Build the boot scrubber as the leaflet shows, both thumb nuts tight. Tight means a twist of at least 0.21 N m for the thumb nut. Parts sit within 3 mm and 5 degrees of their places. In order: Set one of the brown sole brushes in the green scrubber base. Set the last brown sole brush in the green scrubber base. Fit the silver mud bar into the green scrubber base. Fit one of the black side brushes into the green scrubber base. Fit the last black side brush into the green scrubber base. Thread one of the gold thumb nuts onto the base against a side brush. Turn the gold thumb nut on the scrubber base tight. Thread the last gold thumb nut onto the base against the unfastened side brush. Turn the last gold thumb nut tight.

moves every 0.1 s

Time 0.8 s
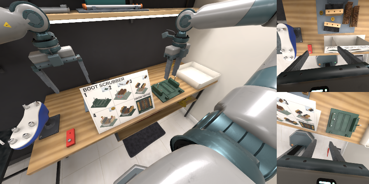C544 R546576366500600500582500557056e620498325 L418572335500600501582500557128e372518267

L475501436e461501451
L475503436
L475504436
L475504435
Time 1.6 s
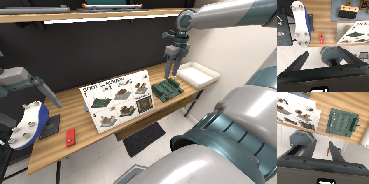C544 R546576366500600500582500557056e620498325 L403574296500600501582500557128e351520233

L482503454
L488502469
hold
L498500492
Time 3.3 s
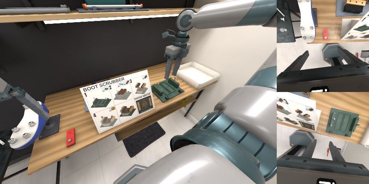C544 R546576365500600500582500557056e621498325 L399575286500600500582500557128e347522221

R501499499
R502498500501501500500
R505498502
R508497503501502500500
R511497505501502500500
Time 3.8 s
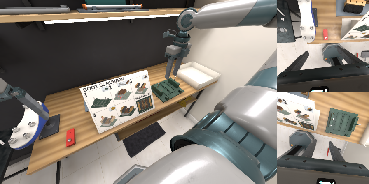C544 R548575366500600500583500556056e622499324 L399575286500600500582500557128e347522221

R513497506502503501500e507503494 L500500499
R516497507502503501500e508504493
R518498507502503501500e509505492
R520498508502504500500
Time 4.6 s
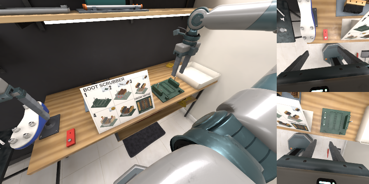C544 R560575372498600504587500550056e629505318 L399575286500600500582500557128e347523221

R529502510502505501500e514517490
R530503510502505501500e515521491
R530505510502505501500e515523492
R531506510502505501500e514523492
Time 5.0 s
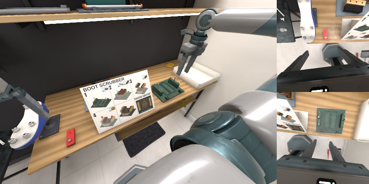C544 R569576376496600506589501545056e634510314 L399575286500600500582500557128e347522221

R530508509501505501500e513523493
R530510509501504501500e512525495
R529511508500504500500e511527497
R527513508500504500500e510527498
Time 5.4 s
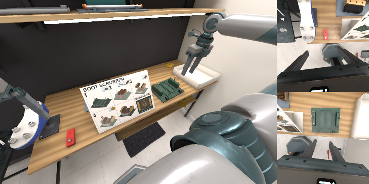C544 R577579379495600507591502541056e639518311 L399575286500600500582500557128e347523221

R526514508500503500500e509530500
R524515508499503501500e508530501
R522516508e506529503
R520517508499502500500e505529504
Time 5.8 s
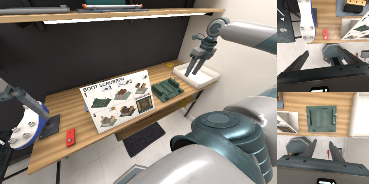C544 R586584383493600507593504537056e642527311 L399575286500600500582500557128e347523221

R518517508499502500500e503528506
R515517508e502528507
R514517508499500500500e501526507
R512517508499500499500e499526510
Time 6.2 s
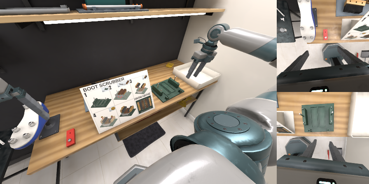C544 R592590386493600505593505536056e643535312 L399575286500600500582500557128e347523221

R510516508498500499500e498525511
R508515508498499499500e497521511
R507514509e496519512
R506513509499499498500e495517513
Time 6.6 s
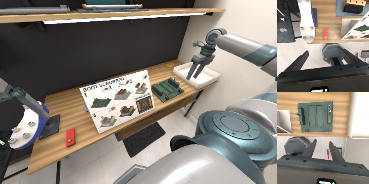C544 R594595388493600503593505536056e642542314 L399575286500600500582500557128e347523221

R505511509499499498500e495517513
R504509508499499498500e494513513
R504508507499498498500e495512512
R503507507499498498500e495510511
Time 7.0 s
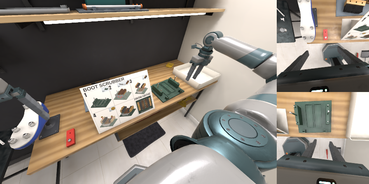C544 R596599392495600502593504537056e641547318 L399575286500600500582500557128e347523221

R502506507e495509512
R502505507499499498500e495507511
R502503506500499498500e495505510
R502502505500499498500e496504509
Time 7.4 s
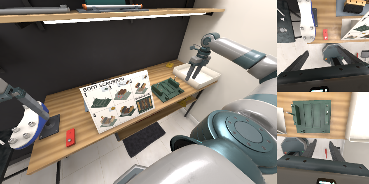C544 R597601394497600500592503539056e639549321 L399575286500600500582500557128e347522221

R502501504500499498500e496503508
R501501503500499498500e496503508
R501501503e496503507 Le500501502
hold
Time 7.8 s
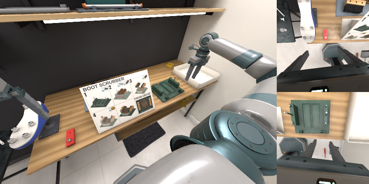C544 R598601396499600500592501540056e638550322 L399574286500600500582500557128e347522221

R501499502500499499500
hold
hold
hold
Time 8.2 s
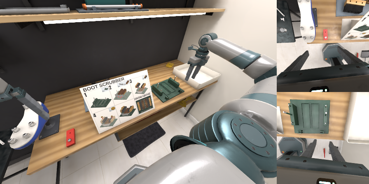C544 R598602397500600500591500541056e638551323 L399575286500600500582500557128e347523221

hold
hold
B503502500
B513508500
B526516500
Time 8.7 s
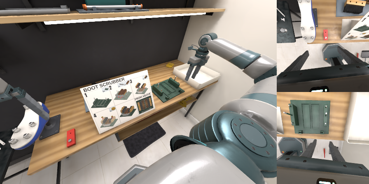C544 R597602397499600500591500541056e636551324 L399574286499600500582501557128e345523222

B538523500
B545528500
B548529500
B545528500
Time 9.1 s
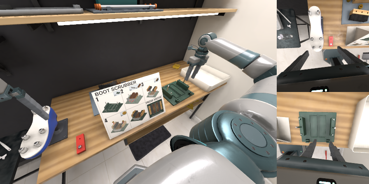C544 R598602397500600500591500541056e638551323 L399575286500600500582500557128e347523221

B537523500
B526516500
B513507500
hold
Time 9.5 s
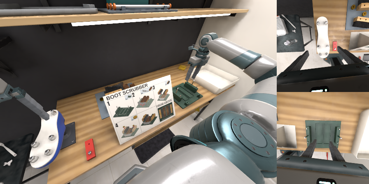C544 R599602396500600500591500541056e640551322 L400575285500600500582500557128e348522220

hold
hold
R497499500
hold
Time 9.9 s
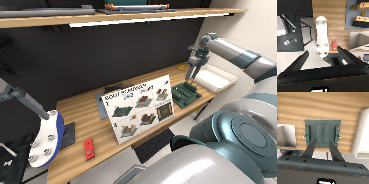C544 R598602397500600500591500541056e637551323 L399575286500600500582500557128e346523221

hold
hold
L501498498
hold
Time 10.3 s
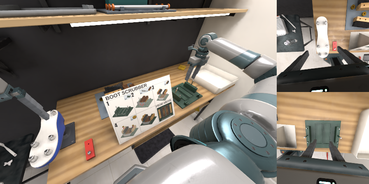C544 R598602397500600500591500541056e638551323 L399575286500600500582500557128e347523221

hold
hold
hold
hold
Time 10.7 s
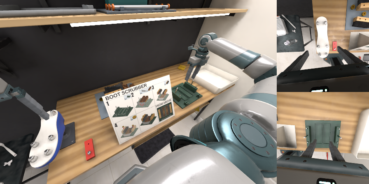C544 R598602397500600500591500541056e638551323 L399575286500600500582500557128e347523221

Re499505502 Le500500501
hold
Re497508502
hold
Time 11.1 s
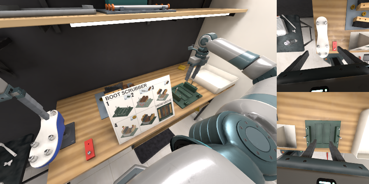C544 R598602397500600500591500541056e638552323 L399575286500600500582500557128e347523221

Re497507502
hold
Re497507503
hold
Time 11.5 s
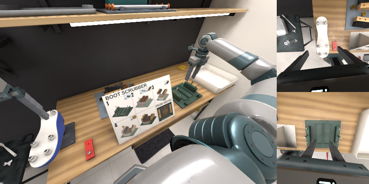C544 R598602397500600500591500541056e637554324 L399575286500600500582500557128e347522221

Re497508503
hold
Re497508503
hold
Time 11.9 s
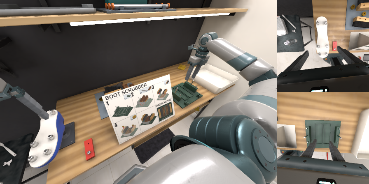C544 R598601397500600500591500541056e637556324 L399574286500600500582500557128e347522221

hold
hold
hold
hold
R484501503
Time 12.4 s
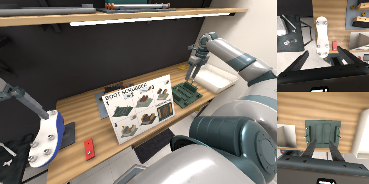C544 R598601397500600500591500541056e637557324 L399574286500600500582500557128e347522221

R467503507
R448505512
R437507514
R432508516
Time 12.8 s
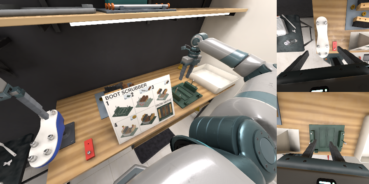C544 R585603400500600500591500541056e632551331 L399574286500600500582500557128e347522221

R430509516e466467538
R430509517
R429508516
R429508515
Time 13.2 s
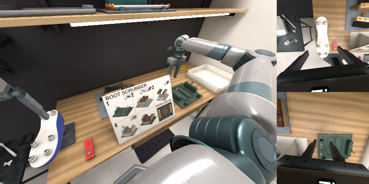C544 R566607405501600500591500541056e621542344 L399575286500600500582500557128e347522221

R428508514
R427509513e447478537
R427509511e445481535
R426509507e442482533
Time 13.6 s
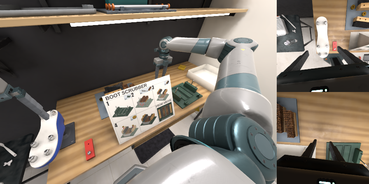C544 R543610410501600499591500541056e605535355 L399575286500600500582500557128e347522221

R426508503
R426508498
R427509494
R428509487
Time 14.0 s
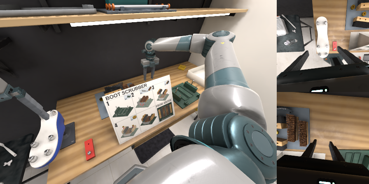C544 R517613411501600500591500541056e587531364 L399575286500600500582500557128e347522221

R430509481e445495518
R432509474e447495515
R434509469e449495512
R436511466e448499511
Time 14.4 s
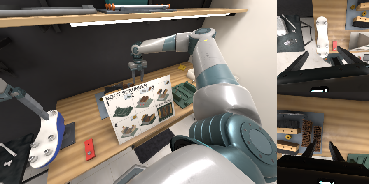C544 R496617404501600500591500540056e571529369 L399575286500600500582500557128e347522221

R439514466e450501509
R450516471
R464517478
R480513486
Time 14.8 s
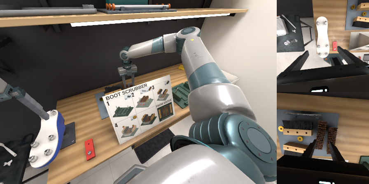C544 R479622395501600500591500541056e557529371 L400575286500600500582500557128e348522221

R491507493
hold
hold
R500500499
hold
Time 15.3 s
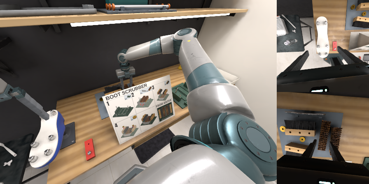C544 R476624393500600500591500541056e555530372 L400575286500600500582500557128e347522221

hold
hold
hold
R501499500
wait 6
R502509500500502500500
R502519500
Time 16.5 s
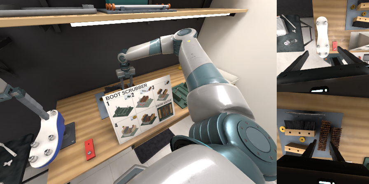C544 R476624393500600500592500540056e555531372 L400575286500600500582500557128e347522221

R503530500500502500500
R501534500
R501532499e491516503
R500526499
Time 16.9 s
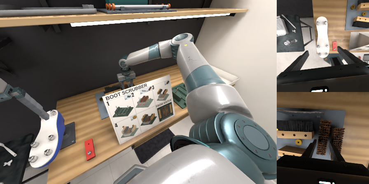C544 R477634394500600500592500539056e554536373 L400575286500600500582500557128e347522221

R500516498
hold
hold
R501500499
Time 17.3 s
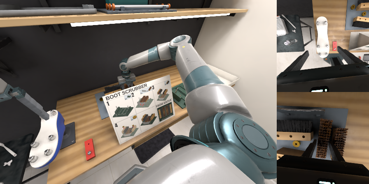C544 R477639393500600500592500539056e553538373 L400575286500600500582500557128e347522221

hold
R501499500500500500460
R500499499500500500460
R500499499500500500460
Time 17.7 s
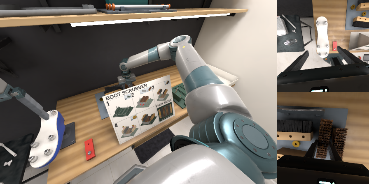C544 R477639394500600500592500539045e553538373 L400575286500600500582500557128e347522221

R500499499500500500490
R500499499500500500490
R501499499500500500490
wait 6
R500482499
R500464499
R501444500
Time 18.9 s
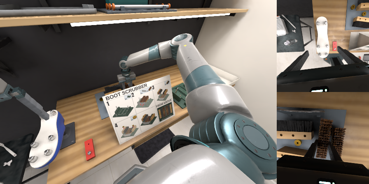C544 R477633393500600500592500539045e554536373 L400575286500600500582500557128e347522220

R505435502e510470494
R518438510e519473493
R533447519500499500500e527478492
R547460528500498500500e535487492
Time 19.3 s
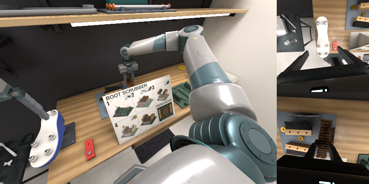C544 R483614397500600500592500539045e561527371 L400575286500600500582500557128e348522221

R555472534
R560482537500498500500
R562489537500498499500
R564493536500498499500e534507492
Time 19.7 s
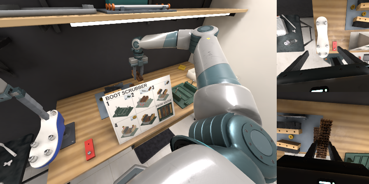C544 R501609409499600499591501541045e573527368 L399575286500600500582500557128e347522221

R565495534501498499500e533506491
R567495530501498500500
R569495524501497500500
R571495517
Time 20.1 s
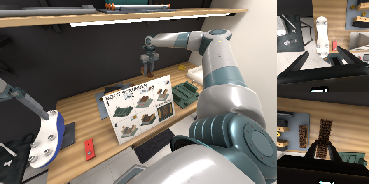C544 R520608418499600500590501543045e586530364 L399575286500600500582500557128e347522221

R572495509500497499500
R573495500500497499500e545509478
R572495491e548510474
R570495481500497500500e552513469
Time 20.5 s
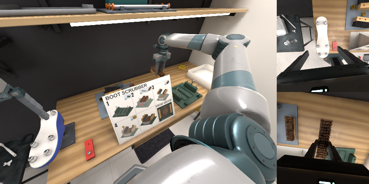C544 R545606420499600500589500546045e601533357 L399575286500600500582500557128e347522221

R568496473
R565496465500497499500
R562497460
R559499457500498499500
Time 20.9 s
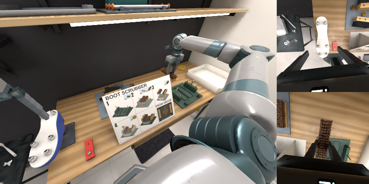C544 R566606410500600501587500549045e619540345 L399575286500600500582500557128e347522221

R558503455499498500500
R557511455499498500500
R555519457499498500500
R548533462e529538456
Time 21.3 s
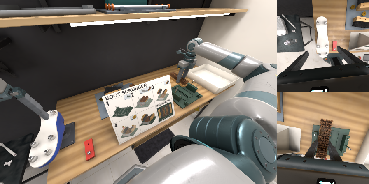C544 R584610396499600500586501551045e633553330 L399575286500600500582500557128e347523221

R538543469500498500500e522533462
R525545479e514525473
R514540487
R506526493
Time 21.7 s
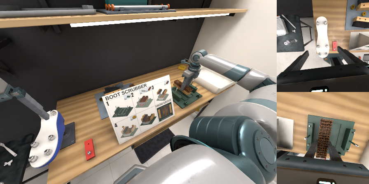C544 R592623391499600500585501552045e639562320 L399575286500600500582500557128e346523221

hold
hold
hold
hold
hold
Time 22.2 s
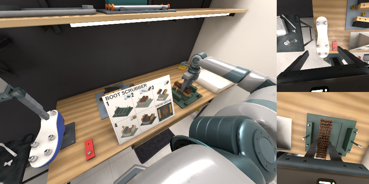C544 R592626390499600500585500552045e640563319 L399575286500600500582500557128e347523221

hold
hold
R499498499
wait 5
R500506501503500497500
R500514503506500494500
R500521503507500494500
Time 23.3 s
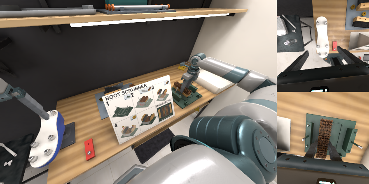C544 R592627390501600501585499552045e639562319 L399575286500600500582500557128e347523221

R499522502506500495500
R499518500
R499514498e501494500
R499507495
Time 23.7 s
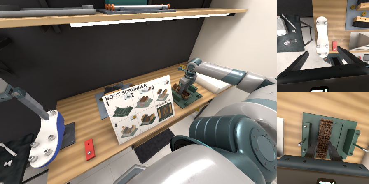C544 R592635391506600507585491552045e640562319 L399575286500600500582500557128e347523221

R498503492
R498501492499500501500
R499501495497500503500
R500503496494500505500
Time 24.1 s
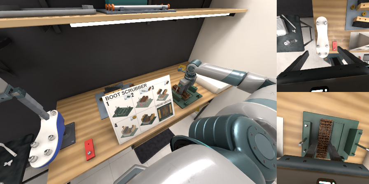C544 R592636390506600507585491551045e640561318 L399575286500600500582500557128e347523221

R500505497492500506500
R500506498
R500506499
R500503500
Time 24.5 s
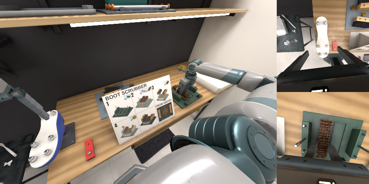C544 R592638390501600501586499552045e639560320 L399575286500600500582500557128e347523221

hold
hold
hold
R500493499
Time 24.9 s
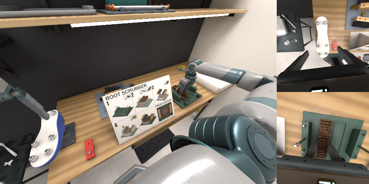C544 R592638391500600500586500552045e639560320 L399575286500600500582500557128e347523222

R500484499
R500482499
R500484498
R500490498
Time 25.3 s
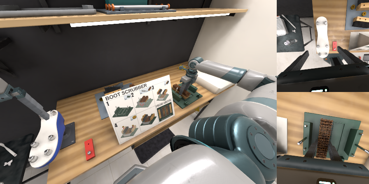C544 R592634390501600500586499552045e639560320 L399575286500600500582500557128e347523221

hold
hold
hold
hold
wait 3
